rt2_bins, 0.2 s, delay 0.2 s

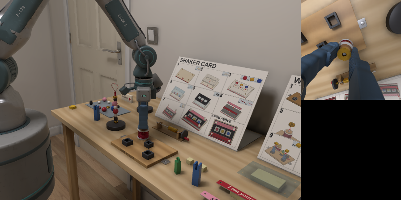R 495 -86 867, 0 0 -100, 37 93 0, 28. Base. Camera 177 -872 1245, 38 87 -32, 92 -40 2

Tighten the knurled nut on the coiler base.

0 130 123 128 128 128 39 251 128 128 128
